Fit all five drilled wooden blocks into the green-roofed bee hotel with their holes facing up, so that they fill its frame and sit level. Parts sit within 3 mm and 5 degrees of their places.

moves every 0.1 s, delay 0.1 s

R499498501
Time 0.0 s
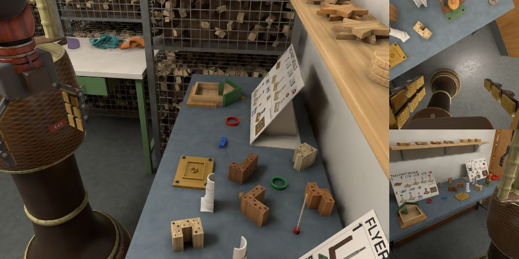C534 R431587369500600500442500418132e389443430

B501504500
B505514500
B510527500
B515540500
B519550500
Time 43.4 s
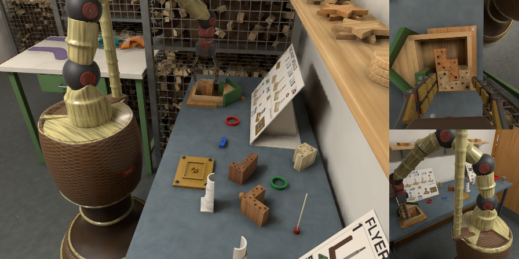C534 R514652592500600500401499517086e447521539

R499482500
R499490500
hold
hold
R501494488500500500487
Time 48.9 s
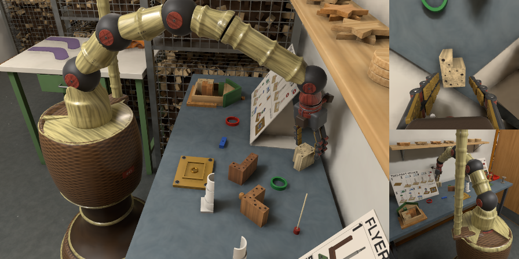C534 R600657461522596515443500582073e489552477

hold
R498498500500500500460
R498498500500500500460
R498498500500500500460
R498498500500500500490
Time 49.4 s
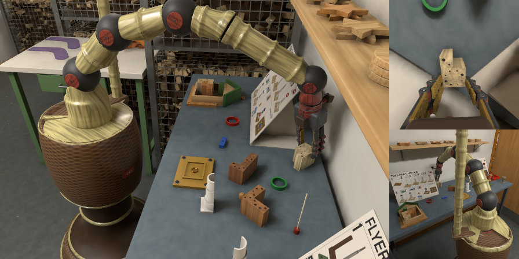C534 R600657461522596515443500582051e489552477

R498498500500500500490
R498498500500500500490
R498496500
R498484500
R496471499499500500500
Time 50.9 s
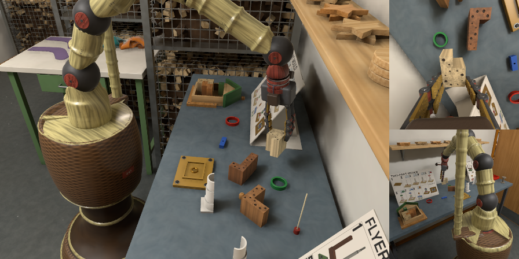C534 R569638459517598506416511554050e466527482

R480493514496481501500
R481494515496482501500
R482495516496482501500
R482496517496482501500
R483495517496481501500
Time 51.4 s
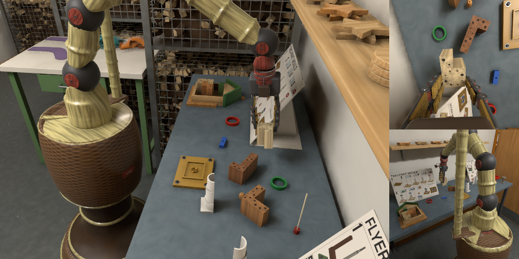C534 R560636467514599503403513521050e459521487

R484495518496481501500
R485496519496482501500
R486496519496482501500
R487496520496482501500
R487497521496482501500
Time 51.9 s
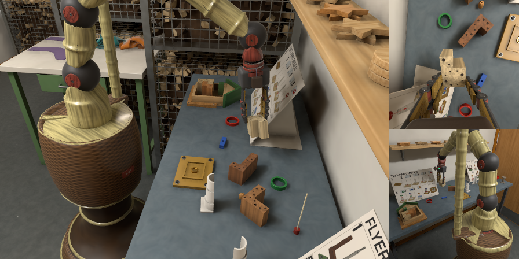C534 R552635477513599500402512486050e453517493

R488497521497481502500
R488497521497481502500
R488497521497482502500
R488496522496482501500
R488497522497481502500
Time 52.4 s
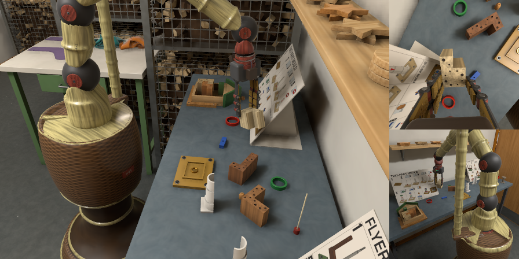C534 R547635488510599497412508453050e448514498

R488497522497481502500
R488498522497482502500
R488497522497482502500
R488496522497482502500
R488497522497482503500
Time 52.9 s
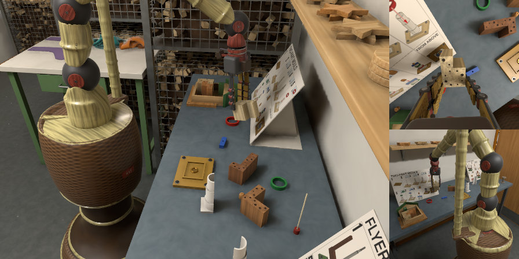C534 R541634500508599494433501426050e444512503

R488498522497482503500
R488497522498481503500
R488496521498481503500
R488496521498482502500
R488497522497482503500
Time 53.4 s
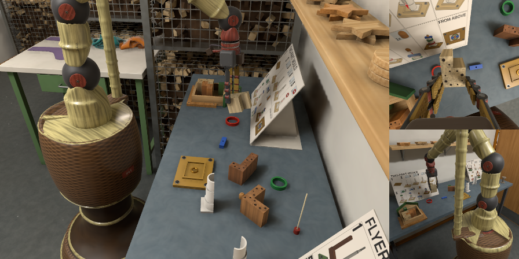C534 R535634512506599491462494408050e441511507

R488498522497482503500
R488498521498482503500
R488497521498482503500
R488497520498481504500
R488497520498481504500
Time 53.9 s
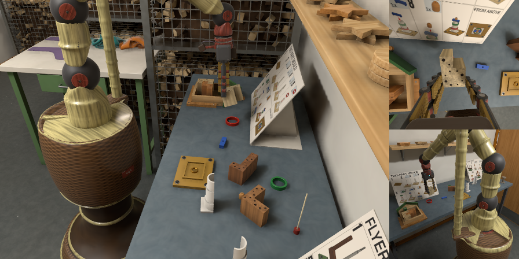C534 R529633523504599487496488401050e439510511

R488497521498482504500
R488497521498482503500
R489498520498482504500
R489498520499482504500
R489497520499482504500
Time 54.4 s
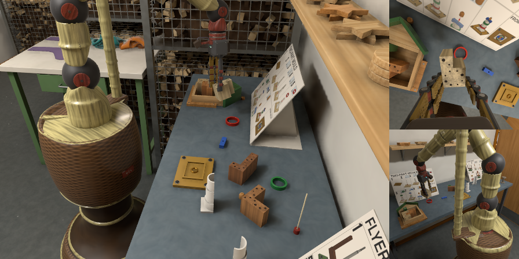C534 R524633534502599484530484406050e437510516

R488497520499482504500
R489498521498482504500
R489498521498482504500
R489498520499482505500
R489498520499482505500
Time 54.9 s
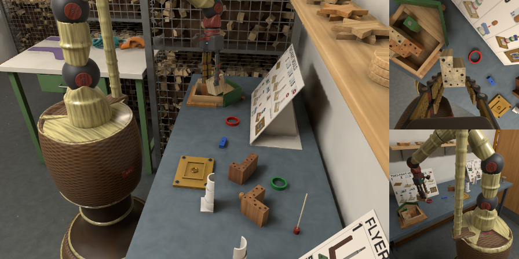C534 R518633546500598481561485422050e437510520

R489499520499482505500
R489499520499482505500
R489500520499481505500
R489500520499482505500
R489501520499482505500
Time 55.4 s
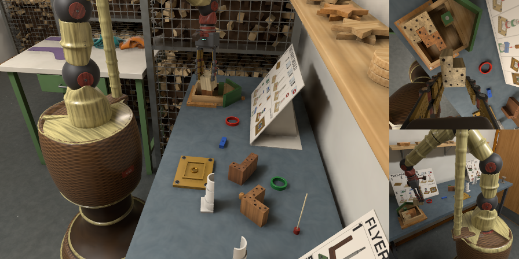C534 R513634556498598478585490448050e437511525

R489501520500482505500
R489504520500482505500
R489506519499483505500
R491507516499486505500
R493506511500490504500
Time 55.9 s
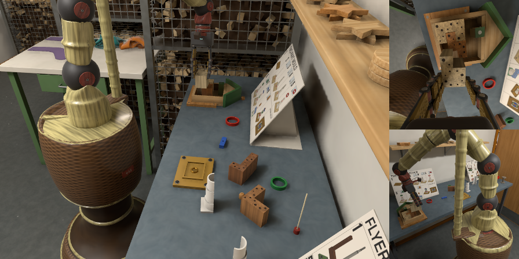C534 R508636567496597475597498478050e438513531

R496503506
hold
hold
hold
R499500499500499499500
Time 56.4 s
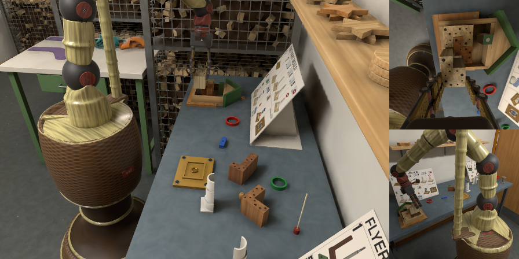C534 R507638569495597475599501484050e439514533

R500502499
R500505499
R500508500
R500510501
R500509501
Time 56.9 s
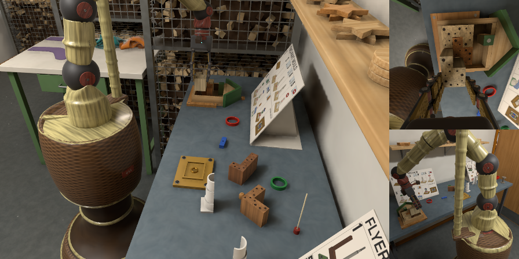C534 R507642569496597475599500485050e440515534

R500509501
R500509501
R499509501
R499509500
R498511500
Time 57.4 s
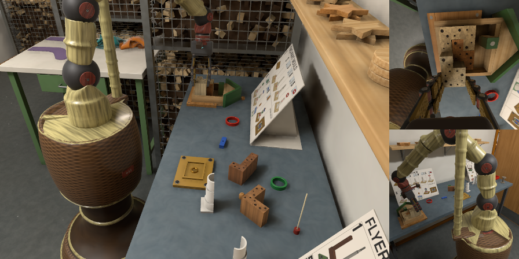C534 R508648570496597475599500485050e443517536

R497513500
R497513499
R498511499
R499507500
R499503500
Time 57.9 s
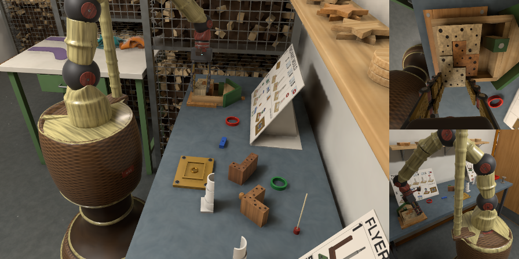C534 R507655570496597475599500485050e446520538

R498500500
hold
hold
hold
R499499500500500500514
R499499500500500500510
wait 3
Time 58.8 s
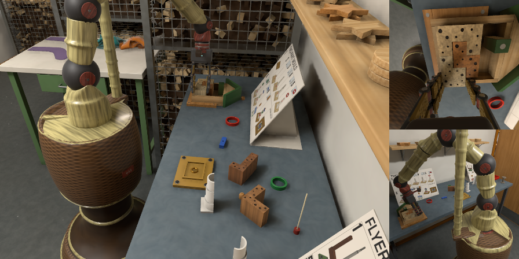C534 R507656570496597475599500485050e446520538

hold
hold
hold
R498493499
R499484499
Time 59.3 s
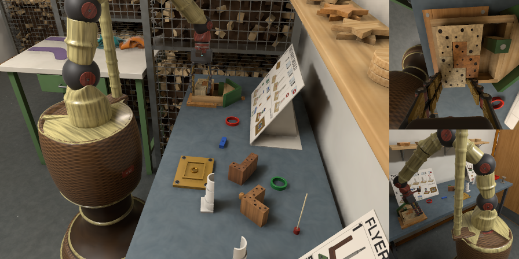C534 R507656570496597475599500485061e446521538

R499477500
R499476500
R498482500
hold
R499497500
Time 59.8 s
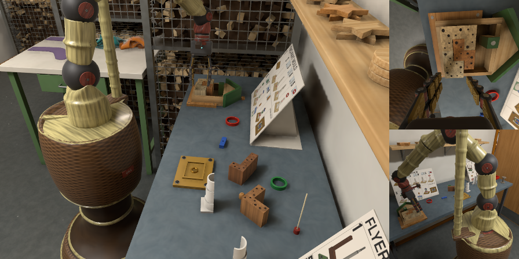C534 R507646570496597475599500485061e443517536

hold
hold
R501495486500500500486
R504492471501501500500
R507492457502503499500
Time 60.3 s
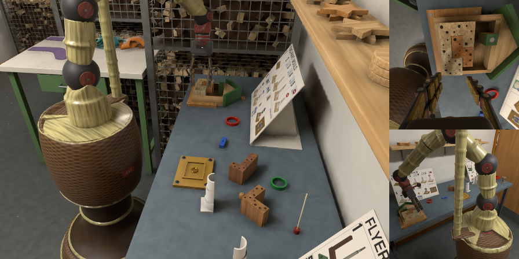C534 R508646566496597475599500485061e442516535

R508495449502505498500
R508496445501507498500
R509497445501507498500
R509498445501507498500
R509498445501507498500
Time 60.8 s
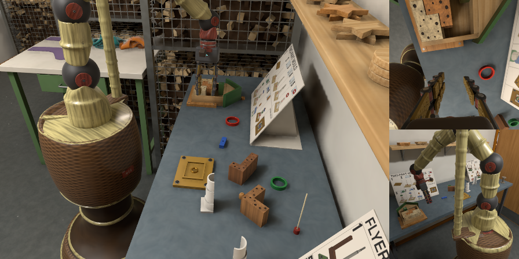C534 R514644539496598480597498474047e440512521

R509498445502507498500
R509498445502507498500
R509499445501508498500
R510499445501508497500
R511499445501507498500
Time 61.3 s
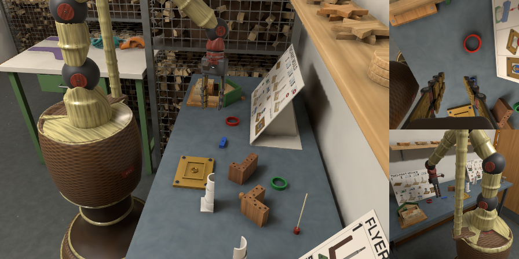C534 R519644510497599485592497461047e439511509

R511499445501507498500
R511499445501507498500
R510500445501507498500
R511499445501507498500
R512499446501508499500
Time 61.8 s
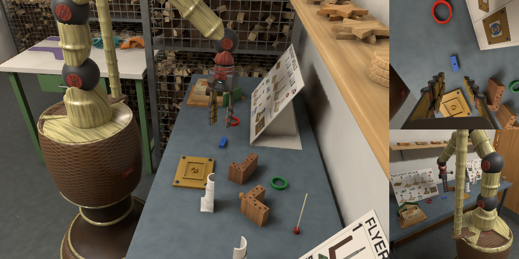C534 R526644480498599490586496449047e443512499

R512499445502508499500
R512499445502507498500
R511498445501507498500
R511498446501507499500
R512498446501507499500
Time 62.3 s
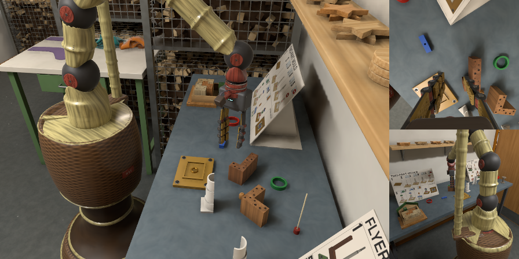C534 R532644451499600494578497438047e450516486

R512498445502507499500
R512497445502508499500
R511498445501508499500
R512498446501507499500
R511499449501506499500
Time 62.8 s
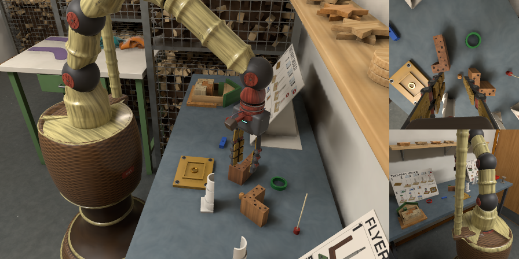C534 R540644422499600499569500428047e458524470

R509500458
R506502470500501499500
R502501484
hold
hold
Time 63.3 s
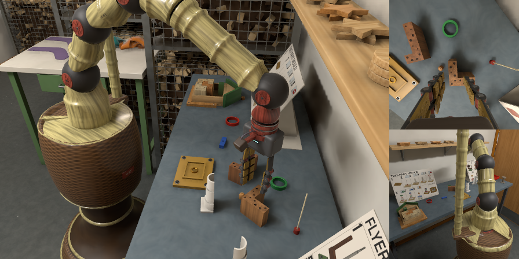C534 R544645405500600501566501425047e464532459

hold
R500506503
R500515504
R500520504
R500518502
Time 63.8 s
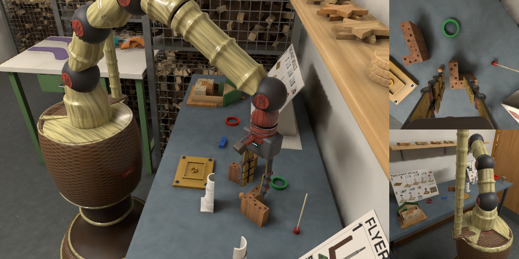C534 R544650406500600500566501425047e465533459

R499516501
R498514501
R498508501
R498502500
hold
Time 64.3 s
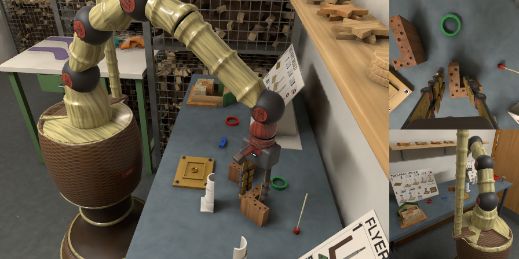C534 R544657407500600500566500425047e467537458

hold
R499498500500500499460
R499498500500500500460
R499498500500500500460
R499499500
R498499500500500500460
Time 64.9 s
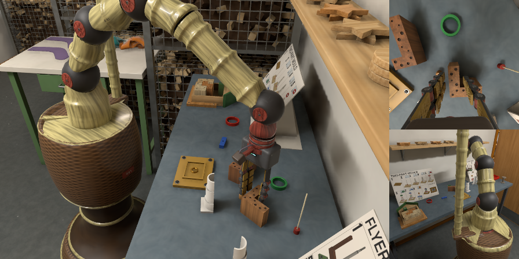C534 R544657407500600500566500425041e467537458

hold
hold
hold
hold
hold
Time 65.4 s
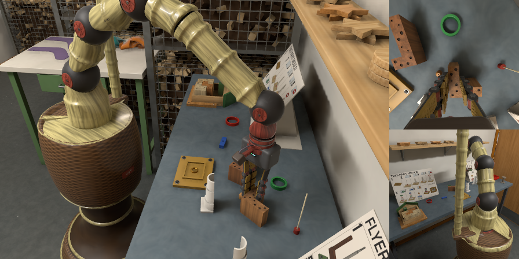C534 R544657407500600500566500425025e467537458

R499496500
R499484500
R499470502
R498459511500495499500
R498457521500489500500
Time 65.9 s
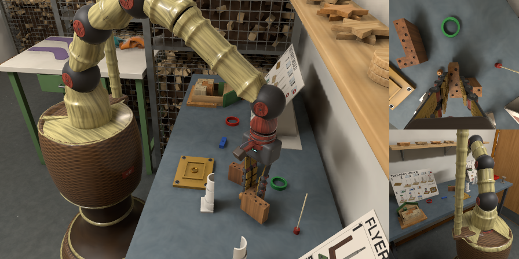C534 R544652407500600500566500425024e465534459

R497464531500485500500
R496476537500483501500
R495485540500482500500
R494487541500482500500
R493490543501482500500
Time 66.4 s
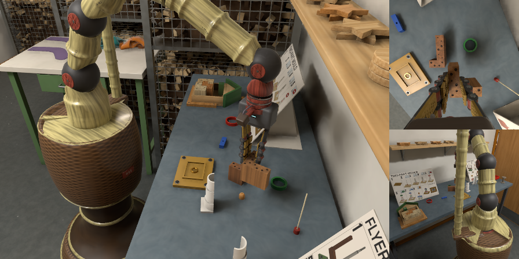C534 R543636424501600499584499445024e458523470

R493492543501481501500
R494494543501481501500
R494495543501482500500
R493495543501482500500
R492495543501481500500
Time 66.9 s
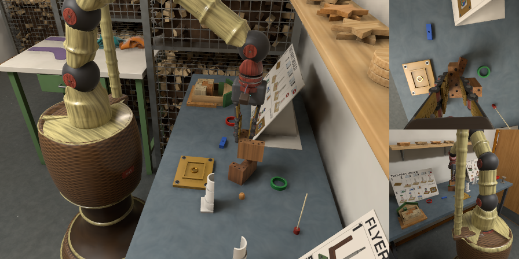C534 R540633447500600500597500476024e452517482

R493496543500481500500
R493497543500482500500
R493497543501482500500
R493498543501482500500
R493498543501482500500
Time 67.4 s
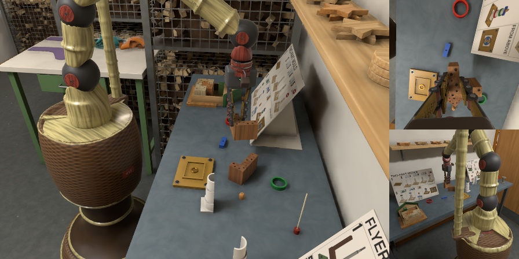C534 R537633470500600499599500510024e446512492

R493498543501481500500
R493498543501481500500
R493498543501482500500
R493499544501482500500
R494499544501482500500
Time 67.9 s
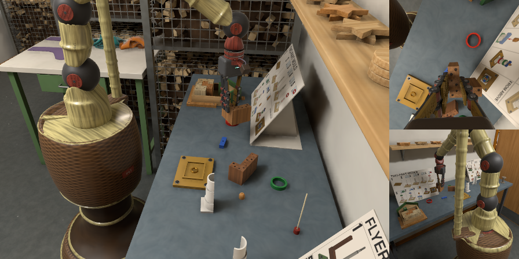C534 R533633493500600499590500543024e442510500

R494499543501482500500
R493499542501482500500
R493499543501481500500
R493499543501481500500
R493499543501482500500
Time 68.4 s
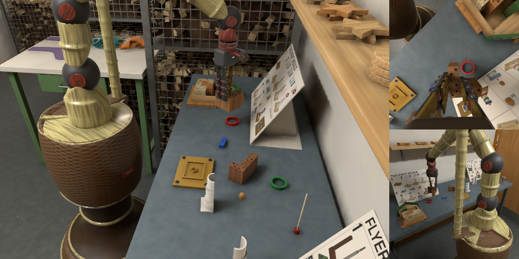C534 R530633517500600500570500571024e440510507

R493500543501482500500
R494500543501482500500
R494500543501482500500
R493501543501482500500
R493501543501482500500
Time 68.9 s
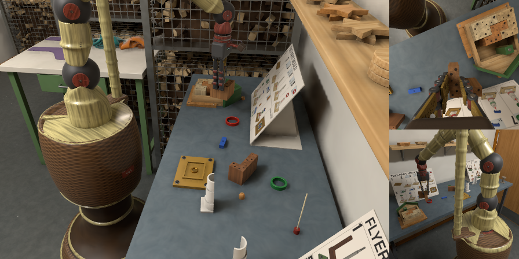C534 R527634540500600500543500590024e441511515

R494501545501482499500
R494502545501484499500
R494504537501490500500
R495504527501496500500
R497502514
